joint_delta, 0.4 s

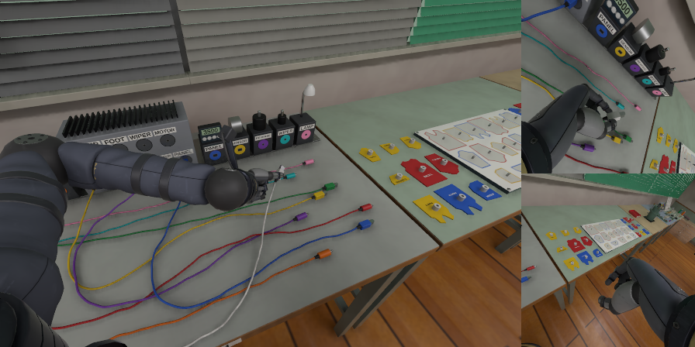R joints 87 86 -46 119 -92 93 -123, 430 -382 1089, 8 24 -97, 94 -34 -1, 13, tips 15 27 125, 15 67 126, 7 43 74, -10 40 66, -22 39 60. L joints 82 52 -96 130 -152 74 19, 550 141 888, 74 -59 -33, -29 -71 64, 4, tips 15 -33 124, 16 -60 125, 7 -44 65, -10 -43 58, -22 -41 52. Torso joints 578. Base. Head 20 43. Camera 128 28 1296, 69 25 -68, 34 -94 0

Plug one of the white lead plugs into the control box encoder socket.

R500500500500500501500499t500501499i500499500m500500500r500500500l500500500 L445692547527511354555496t500494498i501506498m500500500r500500500l500500501 B500500500
